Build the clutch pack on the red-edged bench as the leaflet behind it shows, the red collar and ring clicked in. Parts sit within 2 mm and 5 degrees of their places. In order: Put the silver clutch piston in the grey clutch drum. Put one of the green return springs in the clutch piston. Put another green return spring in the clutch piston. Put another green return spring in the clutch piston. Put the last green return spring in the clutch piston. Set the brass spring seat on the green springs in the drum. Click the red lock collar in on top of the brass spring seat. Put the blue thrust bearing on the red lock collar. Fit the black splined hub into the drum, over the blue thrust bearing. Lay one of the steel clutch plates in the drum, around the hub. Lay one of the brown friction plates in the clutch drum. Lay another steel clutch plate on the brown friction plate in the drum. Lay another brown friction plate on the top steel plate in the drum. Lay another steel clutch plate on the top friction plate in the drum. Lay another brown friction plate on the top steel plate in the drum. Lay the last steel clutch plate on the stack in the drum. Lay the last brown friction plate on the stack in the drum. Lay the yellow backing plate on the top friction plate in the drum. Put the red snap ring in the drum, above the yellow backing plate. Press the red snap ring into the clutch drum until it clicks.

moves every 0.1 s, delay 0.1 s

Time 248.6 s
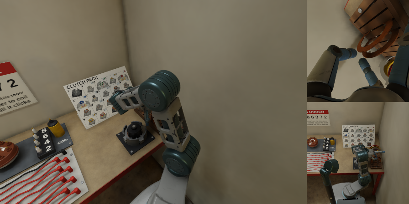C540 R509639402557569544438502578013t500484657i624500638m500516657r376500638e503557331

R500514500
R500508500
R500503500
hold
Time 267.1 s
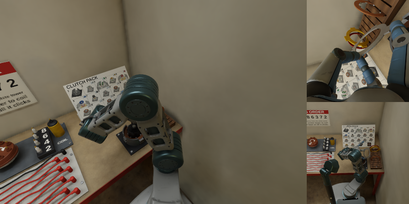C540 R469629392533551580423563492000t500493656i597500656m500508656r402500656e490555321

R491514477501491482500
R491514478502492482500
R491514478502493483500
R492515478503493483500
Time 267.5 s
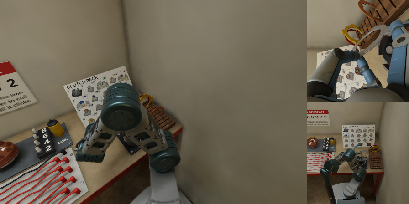C540 R465634383534541585443580483000t500493656i597500656m500508656r402500656e479558316

R493515478505493482500
R492515479506494482500
R493515479506494483500e467529470
R494515479507494483500e473531466
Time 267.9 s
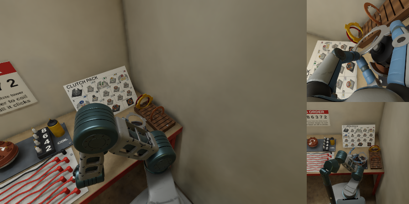C540 R461641374534526591467593485000t500493656i597500656m500508656r402500656e463566305

R496512480507494484500
R496507482508494485500
R498502486508495487500
R501497491506497490500
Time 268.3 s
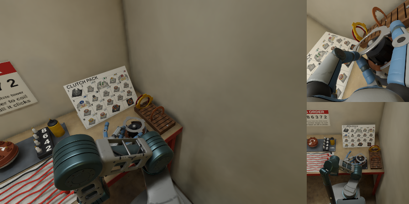C540 R459644366529508595491599494000t500493656i597500656m500508656r402500656e453579291

R501495496504498494500
hold
hold
hold
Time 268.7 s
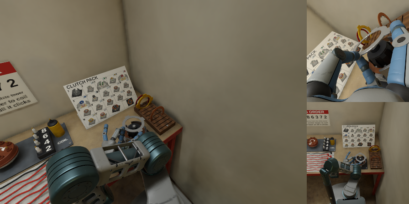C540 R459643364527502596498600499000t500493656i597500656m500508656r402500656e451584285

hold
hold
R500501500
R500501500501500499500
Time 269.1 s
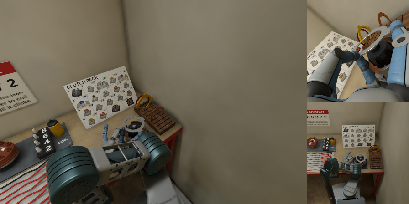C540 R459643364527502596498600499000t500493656i597500656m500508656r402500656e451584285

hold
Rt500530477m500454451
hold
R501501500
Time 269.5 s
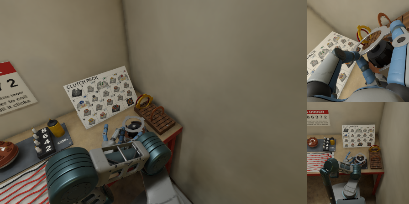C540 R459643364527501596499600499000t500493656i597500656m500507656r402500656e450584285

R501510499499500500500
R501519498
R501523498498500501500
R500521499498500502500
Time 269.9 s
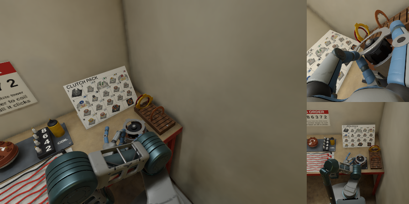C540 R460649364527502596498600498000t500493656i597500656m500507656r402500656e449587284

R501517500497500503500
R500513500497500504500
R500507500497500504500
R500503500497500504500
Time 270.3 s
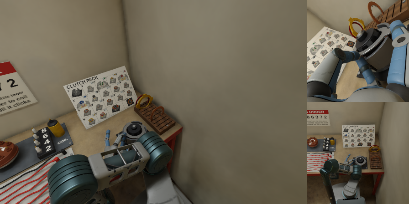C540 R460656364526507596493600495000t500493656i597500656m500507656r402500656e449591284

R501502500496500504500
R501502500496500504500e510491507
R500502500497500503500
R500501501497500503500t500523483m500462465
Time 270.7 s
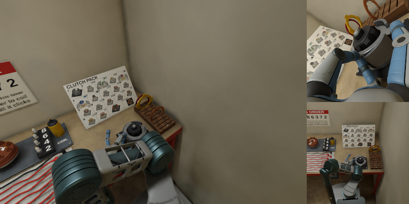C540 R460656364526513596487599490000t500493656i597500656m500507656r402500656e452587286

R500499500496500503500t500508495m500485491
R500498500494500502500t500499500m500501500
R499497500494500502500t500497500m500503500
R499498501495500501500t500495500m500505500
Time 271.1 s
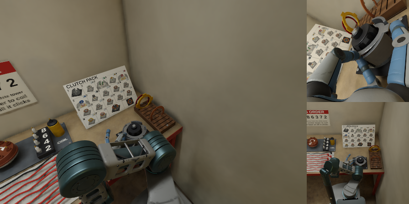C540 R460656364525521595484597483000t500491657i597500656m500510657r402500656e455583289

Rt500493500i512500494m500506499r487500493
R500499500t500494501i518500490m500506500r485500491
Ri515500491m500505500r485500491
Ri516500489m500503500r486500490
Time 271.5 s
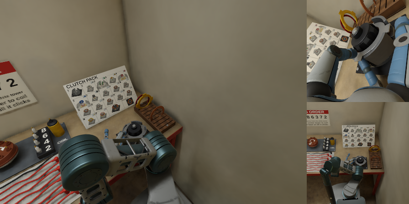C540 R460656364525524594483596480013t500484657i609500650m500517657r392500650e457579291

Ri512500491m500501500r489500492
Ri510500492r491500493
Rm500499500r494500495
R500500500498500501500m500498500r496500496
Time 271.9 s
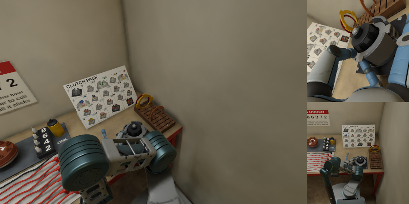C540 R460656364525524594483596480017t500484657i622500640m500520658r379500641e457579291

R498501499494500502500m500497500
R496502498490500503500i501500499
R494501496487500503500m500496499
R492499496486500503500
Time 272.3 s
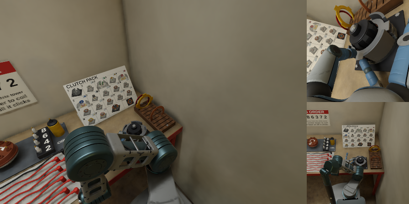C540 R458656363524534591480593470015t500484657i624500639m500518658r376500638e460575294

R491498495485500504500m500497499
R491492495486501504500m500499500
R492479496491503505500
R496468500497507507500
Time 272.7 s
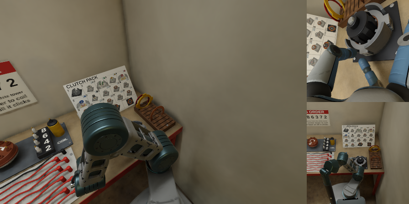C540 R455654361523553582474584452013t500484657i624500638m500516657r376500638e469564303

R508468509500511509500
R520473517502514511500
R526479522503516511500
R526484522504516511500
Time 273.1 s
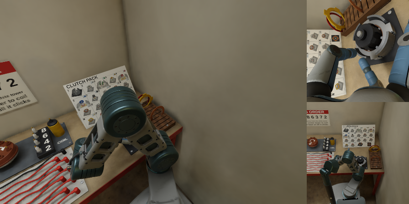C540 R459642365528557577455579458013t500484657i624500638m500516658r376500638e480557310

R525488521504515512500
R526490520504514512500
R525491520505515512500
R523492519505515511500
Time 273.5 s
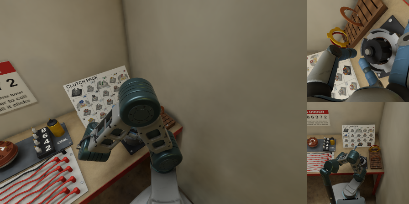C540 R471637374535558574434571475013t500484657i624500638m500516658r376500638e489554316

R521493518505514511500
R521493518505514511500
R521494518506515511500
R520495518506515511500
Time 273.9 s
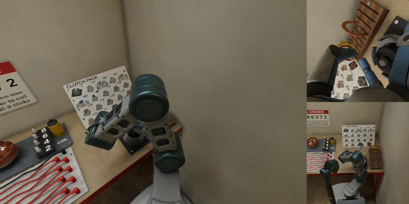C540 R480634381541559570420560496013t500484657i624500638m500516658r376500638e496554319

R519495517506515511500
R519496516505515511500
R518496516505514510500
R517496517506515510500
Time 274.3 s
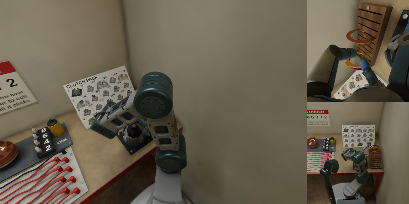C540 R489632388546561565413546519013t500484657i624500638m500516658r376500638e500553321

R517496517506515510500
R516497516506515510500
R515497516506515510500
R515497516506515510500
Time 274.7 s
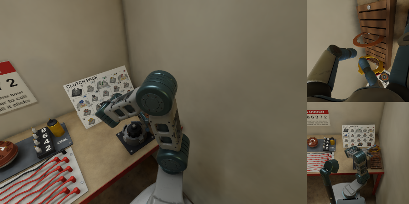C540 R496631395551562559415530542013t500484657i624500638m500516658r376500638e502554324

R514497516505515510500
R513498517505515510500
R513499517506515510500
R511501516506515509500
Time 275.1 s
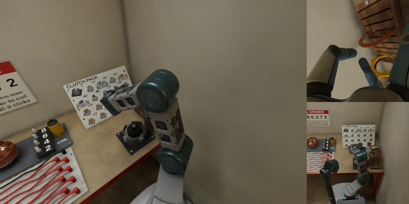C540 R502630402554566552423514563013t500484657i624500638m500516658r376500638e502554328

R508505514505515509500e499508513
R505510511504513508500e498507512
R504516505502507505500
R500517501501502502500
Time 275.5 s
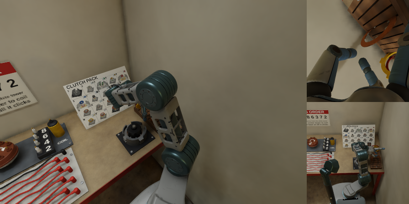C540 R505634407556569545437500578013t500484657i624500638m500516658r376500638e501557333

R500510500
hold
R500500500
hold
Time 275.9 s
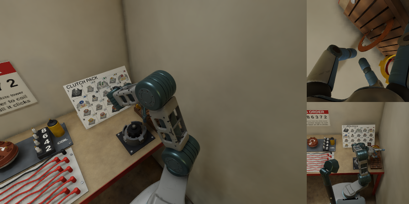C540 R506637407556570545437499578013t500484657i624500638m500516658r376500638e501558334

hold
R499507501499500499500
R497514502497500498500
R497517502498500498500
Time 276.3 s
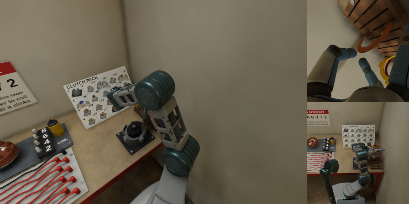C540 R505639408556569545437501578013t500484657i624500638m500516658r376500638e500558334

R499514500
R501508499
hold
hold
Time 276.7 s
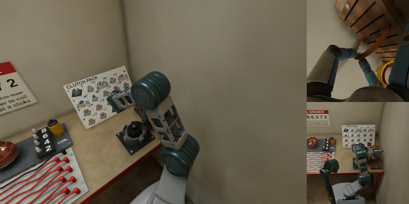C540 R505644408557569544438503578013t500484657i624500638m500516658r376500638e497560337

Rt500504500m500495500
hold
Rt500505500m500495500
Rt500505500m500494500
Rt500505500m500495500
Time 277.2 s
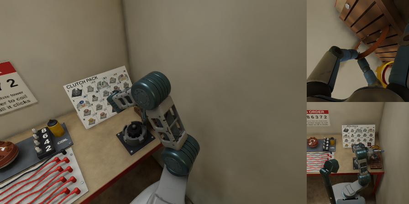C540 R505644408557569544437503578005t500488657i624500638m500512658r376500638e497560337

Rt500505500m500495500
Rt500506496m500489493r500500501
Rt500519486i497500503m500469476r502500502
Rt500530475i494500506m500455456r505500505
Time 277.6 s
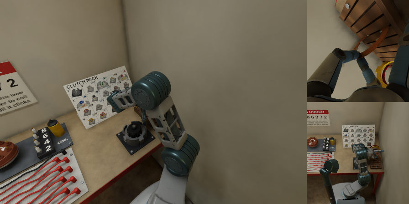C540 R505644408557569544437503578000t500491658i624500638m500509659r376500638e497560337

Rt500533472i493500506m500454452r507500506
Rt500532474i492500506m500455454r507500505
Ri493500506r507500505
Ri493500505r507500505
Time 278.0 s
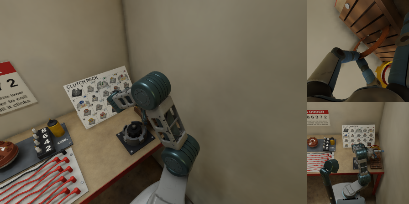C540 R505644408557569544437503578000t500492656i617500644m500507657r382500643e497560337

Ri493500505r507500505
Ri494500504r507500505
R500498500i494500504r507500505
R500487500i495500503r507500504
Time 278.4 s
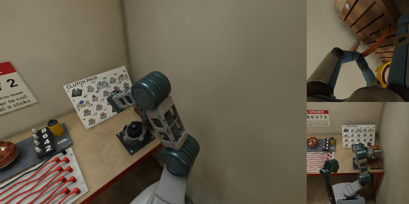C540 R505644408557569544437502578000t500492656i609500650m500507657r390500649e498560337

R500475500t500531475r507500504
R502470498499498499500
R504472494499495497500i498500501m500455453r506500503
R508478487498489494500
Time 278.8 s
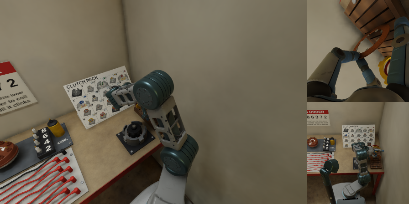C540 R505636407557569544436503577000t500492656i604500653m500507657r397500653e500558334

R511485479497485492500i498500501r504500502
R510492473497484490500
R504498471496484489500i498500501
R496503471495485488500
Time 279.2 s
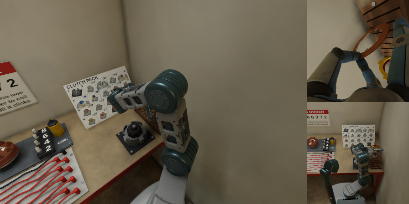C540 R509628400554565553423513563000t500492656i603500654m500507657r402500656e509554325

R491507473495485488500
R485509475496486487500i498500501
R482509478496487486500
R479509481495488486500e477506495
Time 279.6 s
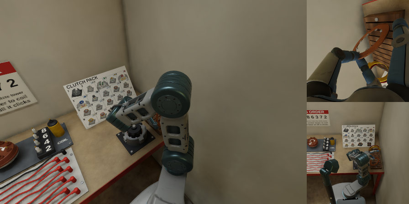C540 R505631388552559561415531543000t500492656i601500654m500507657r402500656e510553321

R478509483495488485500e474508493
R479509484496488485500
R476509486496488484500
R477508487497489484500
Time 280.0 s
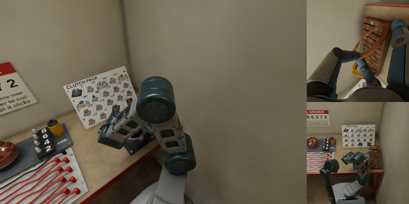C540 R496634381553552567418551525000t500492656i600500655m500507657r402500656e499556318

R478507488498490484500
R478507489498490484500
R477507490498490483500
R478507491499490483500
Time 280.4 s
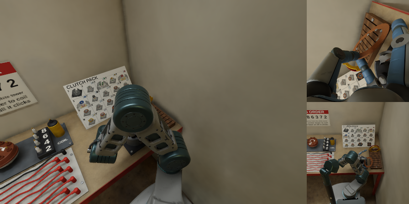C540 R487637376553542574430570510000t500492656i600500655m500507657r402500656e484560315

R479507491499490483500
R479507491500490483500
R480506492501490483500
R480505492501489484500
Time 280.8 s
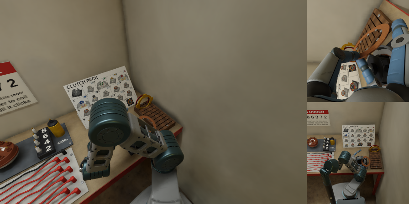C540 R477640373550530581449586500000t500492656i600500655m500507657r402500656e469566308

R480505493501489484500
R481505493502489484500
R481505493503488484500
R482505493503488485500
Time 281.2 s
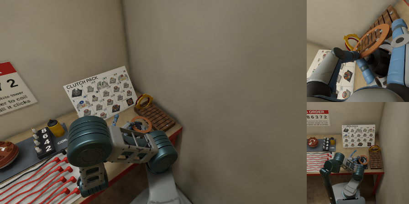C540 R469642370542517589472596495000t500492656i600500655m500507657r402500656e458574299

R484504494503489487500
R487503496502491489500
R491502497501493492500
R495501498
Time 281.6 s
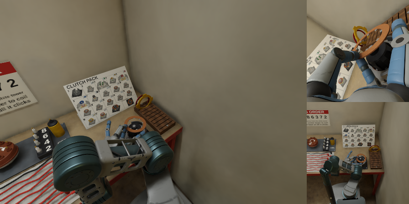C540 R461643368530506595492600496000t500492656i600500655m500507657r402500656e452581290

hold
R500499500500500500500
hold
R500502500
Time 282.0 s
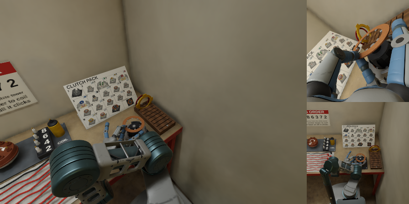C540 R460644367527505596496600496000t500492656i600500655m500507657r402500656e451582289

R500512501498501500500
R499522502495502501500
R499525502495502503500t500530476i499500500m500454452
R500521501496501504500
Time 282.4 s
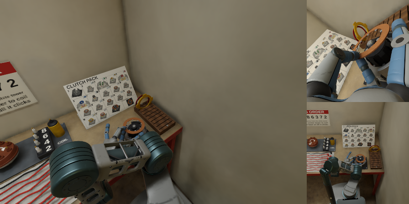C540 R460648368528508596495600493000t500492656i600500655m500507657r402500656e450584289

R500512500497500505500
R500505499497500505500i498500501
R500502500498500505500e509495505
R500501500498500505500t500524483m500462466
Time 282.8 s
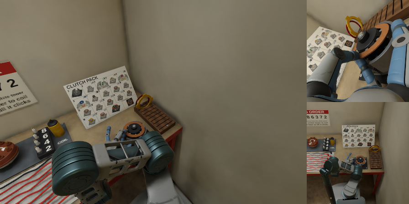C540 R460655368528514595488599489000t500492656i599500655m500507657r402500656e450585291

R499499500496500504500t500509495i501500500m500485491
R499497500494500503500t500499500m500501500
R499498500494500502500t500497500i501500499m500503500
R499499500495500501500t500495500m500505500
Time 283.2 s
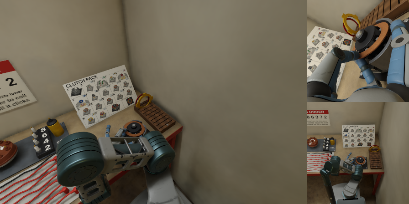C540 R460653368527521594482597483000t500491656i599500656m500508657r402500656e454579294

Rt500493500i512500493m500507499r487500493
R500499500i515500491m500508500r483500490
Rt500497501i515500491m500508500r483500490
Ri514500490r486500490
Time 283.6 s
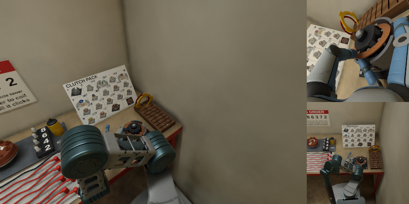C540 R460652368527525593481596479011t500484656i607500651m500514657r394500652e456576296

Ri512500491r489500491
hold
Ri505500495m500501501r495500495
R500501500499500500500e498497499
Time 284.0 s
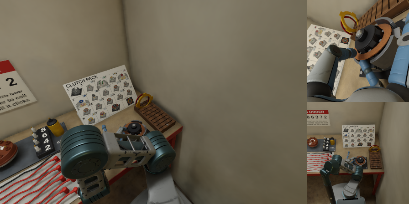C540 R459652368527525593481596479016t500484657i621500641m500519657r379500641e456576295

R498502499495500501500m500500501r498500498
R496503498491500503500
R494504497487500504500m500499501e523480518
R491503496485500504500e527480521
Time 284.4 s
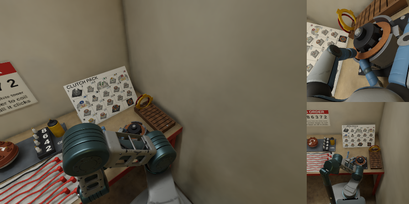C540 R459655368527532591480594473015t500484657i624500639m500517657r376500639e458574297

R490500495484500504500m500500501
R491495496486500505500m500501501
R494482503492502506500
R498471512498505508500m500499499
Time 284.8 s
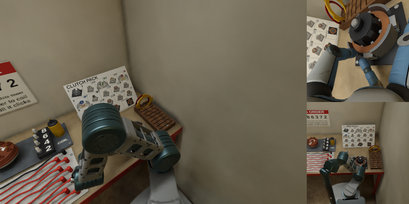C540 R455656365524552582474585454014t500484657i624500639m500517658r376500638e469565306

R507471525502509510500
R516476535505513512500
R519480539506514513500
R518482536506514512500
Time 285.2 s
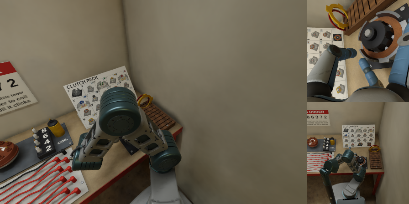C540 R458644375527555579456580459013t500484657i624500639m500516657r376500638e478559314

R516484533505515512500
R515485531505515512500
R514486530505515511500
R513486528505515511500
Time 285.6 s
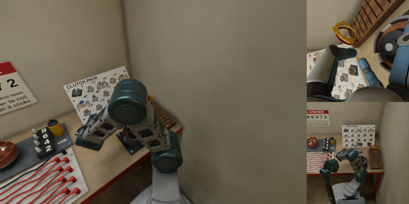C540 R465637389534555576435573476013t500484657i624500639m500516657r376500638e483558321

R511487527504515511500
R511487526504515511500
R511488525504515511500
R510489524504515511500
